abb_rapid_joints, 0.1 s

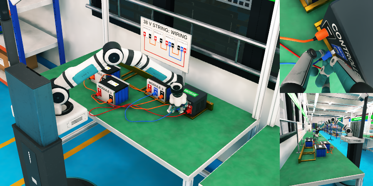R joints 34 50 76 24 44 32, 673 -333 49, 32 12 -94, 14 -99 -8, 11, tips 0 -17 149, -20 6 93, 4 10 144, -9 9 143, -26 -8 108. Torso joints 632. Base. Camera -841 -1497 1394, 60 59 -54, 71 -71 1
MoveAbsJ [34.3,50.1,76.5,23.6,44.2,32.4], vmax, fine, tool0;
g_MoveTo 10.8;
Set_thumb [0.0,-16.5,148.6];
Set_index [-20.1,6.5,92.9];
Set_middle [4.0,10.1,143.9];
Set_ring [-9.1,8.9,142.8];
Set_little [-25.6,-8.1,107.9];
Set_torso [632.4];
Set_base [0.0,0.0,0.0];

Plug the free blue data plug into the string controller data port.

MoveAbsJ [34.3,50.2,76.3,24.8,43.4,33.0], vmax, fine, tool0;
g_MoveTo 0.0;
Set_thumb [0.0,5.4,135.5];
Set_index [-20.2,6.5,92.9];
Set_middle [0.4,-2.7,136.1];
Set_ring [-5.7,0.2,137.6];
Set_little [-25.5,-8.1,108.4];
Set_base [-0.1,-0.2,0.0];
